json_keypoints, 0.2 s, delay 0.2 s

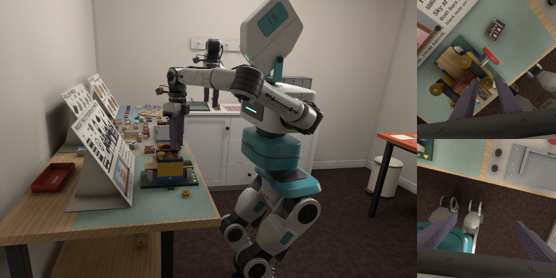R 261 -216 1082, 0 0 -100, 0 -100 0, 128. L 476 47 970, 0 0 -100, -64 -77 0, 40. Base. Camera 676 1054 1327, -30 -90 -31, -95 29 5
{"right": {"points": [261.1, -216.6, 1201.9, 261.3, -142.4, 1082.1, 261.1, -290.4, 1081.8]}, "left": {"points": [476.5, 47.7, 1090.3, 456.9, 24.4, 970.4, 495.0, 70.3, 970.1]}, "base": [0.0, 0.0, 0.000]}

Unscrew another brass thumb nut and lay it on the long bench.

{"right": {"points": [261.3, -216.7, 1201.8, 261.6, -142.5, 1081.9, 261.3, -290.5, 1081.7]}, "left": {"points": [477.0, 47.8, 1090.1, 446.9, 50.0, 970.2, 506.3, 44.9, 970.1]}}
